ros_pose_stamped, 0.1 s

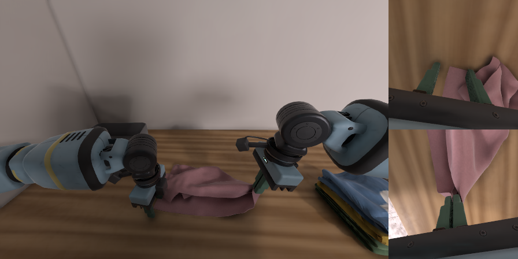R 481 -179 860, 6 11 -99, 100 0 6, 3. L 485 122 775, 1 0 -100, 98 -18 1, 48. Base. Head 0 30. Camera 249 0 1181, 87 0 -50, 0 -100 0
right_pose: {position: {x: 0.4812, y: -0.1789, z: 0.8603}, orientation: {x: -0.706, y: -0.706, z: -0.057, w: 0.018}}
right_gripper: {position: 0.0026}
left_pose: {position: {x: 0.4848, y: 0.1224, z: 0.7748}, orientation: {x: 0.767, y: 0.641, z: 0.003, w: 0.001}}
left_gripper: {position: 0.0480}
base: {forward: 0.0000, left: 0.0000, turn_left: 0.000}
head: {pan: 0.000, tilt: 0.523}

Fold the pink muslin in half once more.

right_pose: {position: {x: 0.4812, y: -0.1789, z: 0.8603}, orientation: {x: -0.706, y: -0.705, z: -0.057, w: 0.018}}
right_gripper: {position: 0.0021}
left_pose: {position: {x: 0.4847, y: 0.1223, z: 0.7716}, orientation: {x: 0.767, y: 0.642, z: 0.003, w: 0.001}}
base: {forward: 0.0000, left: 0.0001, turn_left: 0.000}
